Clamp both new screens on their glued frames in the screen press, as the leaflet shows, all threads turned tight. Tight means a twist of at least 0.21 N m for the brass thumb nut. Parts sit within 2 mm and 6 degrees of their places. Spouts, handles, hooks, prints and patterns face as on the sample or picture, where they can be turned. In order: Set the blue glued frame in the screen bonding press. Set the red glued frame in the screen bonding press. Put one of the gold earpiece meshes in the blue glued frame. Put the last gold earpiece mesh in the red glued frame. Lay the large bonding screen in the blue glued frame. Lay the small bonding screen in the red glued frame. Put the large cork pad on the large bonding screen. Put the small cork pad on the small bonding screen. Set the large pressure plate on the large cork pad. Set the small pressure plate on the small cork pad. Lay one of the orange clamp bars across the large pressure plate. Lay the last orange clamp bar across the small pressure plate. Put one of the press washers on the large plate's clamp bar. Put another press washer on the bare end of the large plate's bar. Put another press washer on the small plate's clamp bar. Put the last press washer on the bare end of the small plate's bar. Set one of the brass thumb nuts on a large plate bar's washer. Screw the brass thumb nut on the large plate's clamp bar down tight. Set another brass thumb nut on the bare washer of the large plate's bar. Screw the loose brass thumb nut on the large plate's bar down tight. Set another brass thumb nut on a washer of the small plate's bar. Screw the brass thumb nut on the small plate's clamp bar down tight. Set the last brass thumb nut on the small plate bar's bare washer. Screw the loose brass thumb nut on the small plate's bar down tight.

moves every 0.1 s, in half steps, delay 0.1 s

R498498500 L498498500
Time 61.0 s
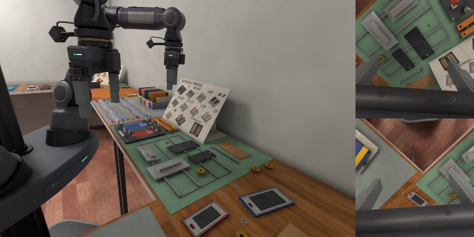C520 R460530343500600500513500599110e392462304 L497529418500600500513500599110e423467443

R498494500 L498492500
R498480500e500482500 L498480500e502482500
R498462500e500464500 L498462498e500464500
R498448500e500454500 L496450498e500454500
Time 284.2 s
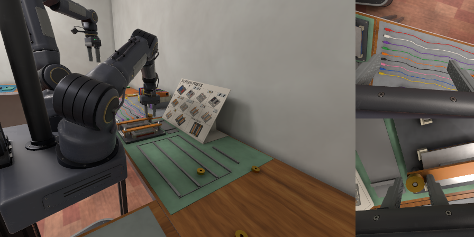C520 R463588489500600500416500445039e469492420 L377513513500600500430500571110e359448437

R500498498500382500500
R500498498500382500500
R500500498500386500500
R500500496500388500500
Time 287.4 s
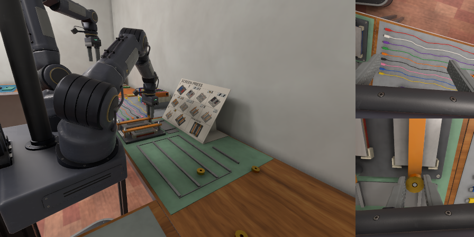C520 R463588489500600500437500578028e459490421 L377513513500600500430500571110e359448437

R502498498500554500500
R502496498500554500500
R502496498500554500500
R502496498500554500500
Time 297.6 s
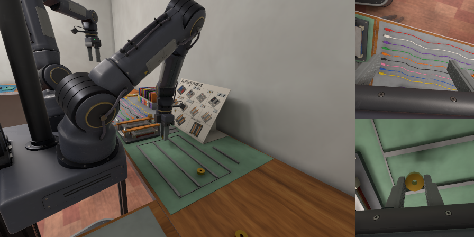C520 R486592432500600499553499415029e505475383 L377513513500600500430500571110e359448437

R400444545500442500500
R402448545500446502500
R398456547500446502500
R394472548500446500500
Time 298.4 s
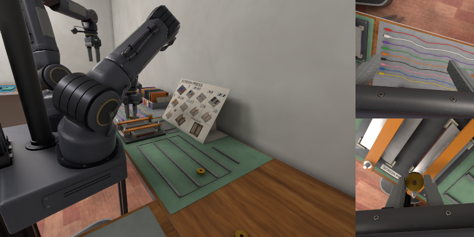C520 R442578454500600499598499481029e487479404 L377513513500600500430500571110e359448437

R422508534502474502500
R449512521502484500500
R473514511
R488510505500498500500
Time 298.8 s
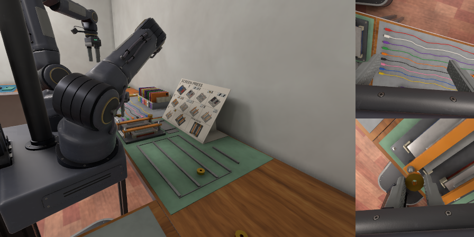C520 R425580462500600500600500502029e476485414 L377513513500600500430500571110e359448437

hold
R500498496
hold
hold
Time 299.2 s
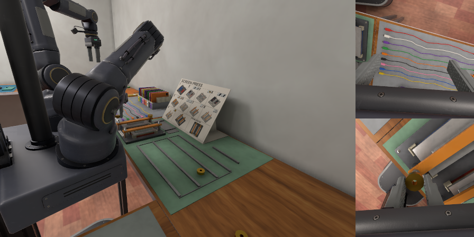C520 R423581462500600499600500503029e474486415 L377513513500600500430500571110e359448437

hold
R502498496
R504498496
hold
hold
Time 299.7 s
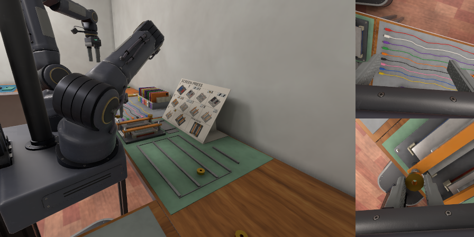C520 R424581462500600499600500503029e474486415 L377513513500600500430500571110e359448437

hold
R500508498516500501500
R502516498528500503500
R502516496522498503500
R500516496
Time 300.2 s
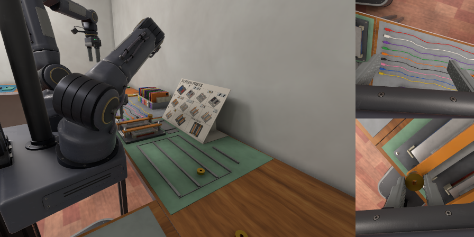C520 R424583462500600509600500503029e475483413 L377513513500600500430500571110e359448437

R500516498502500500500
R500512498
R500506496
hold
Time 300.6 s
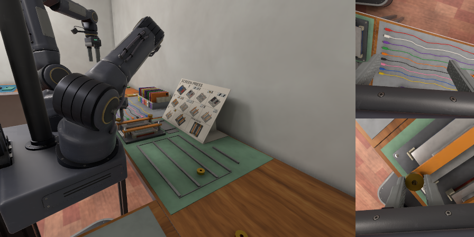C520 R424586462499599513600500503029e475484414 L377513513500600500430500571110e359448437

R500500498
hold
R500500498500500500510
R500500498500500500509
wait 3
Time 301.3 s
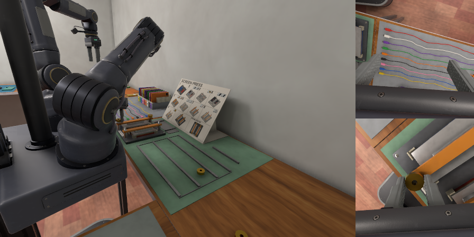C520 R424587462499599513600500503038e474484414 L377513513500600500430500571110e359448437

hold
R500498498498500500500
R500498500486500499500
R500498500476500497500
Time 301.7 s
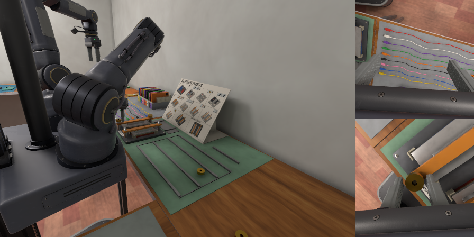C520 R424587462500599511600500503038e474484414 L377513513500600500430500571110e359448437

R500498500480500499500
hold
R500498496
R500498496502500500485
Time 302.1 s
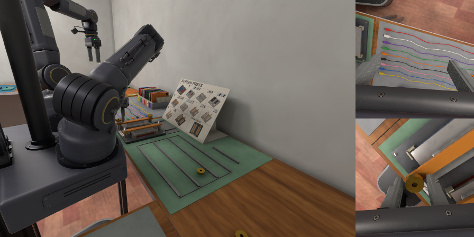C520 R424587463500600500600500503038e474489417 L377513513500600500430500571110e359448437

hold
hold
hold
hold
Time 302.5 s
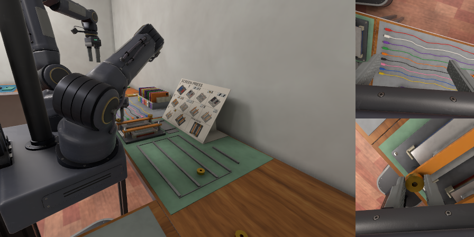C520 R424587463500600500600500503030e474488417 L377513513500600500430500571110e359448437

hold
hold
R500498498500500500490
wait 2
R500498498500524500500
R500498498500550500500
R500498498500580500500
R500498498500604500500
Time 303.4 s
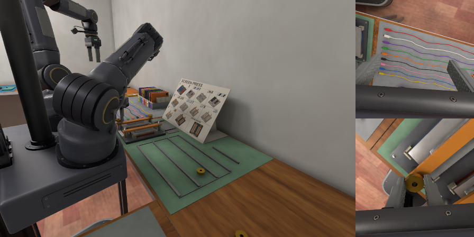C520 R424587463500600500599500486029e473487417 L377513513500600500430500571110e359448437

R500500498500614500500
R500500498500614500500
R500500498500614500500
R500500498500616500500
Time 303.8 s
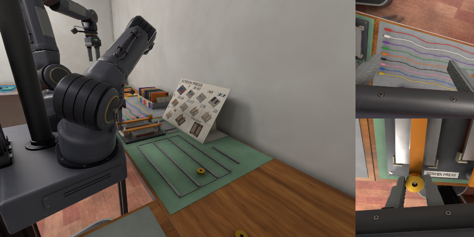C520 R424587463500600500560500420029e467482415 L377513513500600500430500571110e359448437

R500500498500616500500
R500500498500614500500
R500500498500612500500
R500500498500614500500
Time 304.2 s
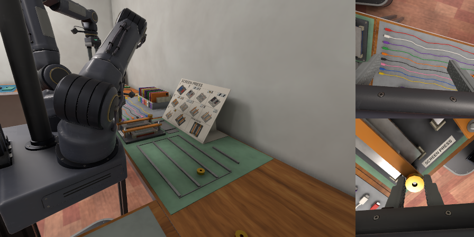C520 R424587463500600500479500402029e459478413 L377513513500600500430500571110e359448437

R500500498500616500500
R500500498500618500500
R500500498500614500500
R500500498500614500500
